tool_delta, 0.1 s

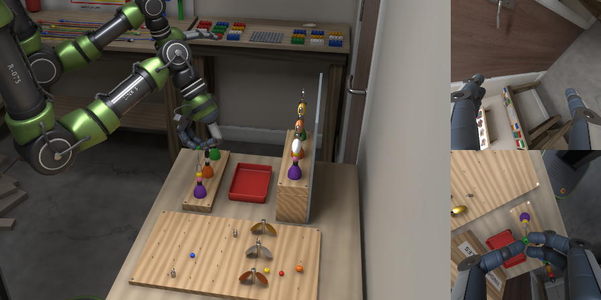R -70 674 1076, -3 100 1, -85 -3 52, 1, tips 0 -10 129, 12 11 131, -12 7 130. L -81 600 1487, 76 56 33, -52 83 -22, 126, tips 0 75 145, 12 -74 147, -12 -74 147. Base. Camera 826, -1 53 85, 100 1 0

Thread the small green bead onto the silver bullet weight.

R500500506500500500499t500501499i500497498m500500500 L500500500 B500500500
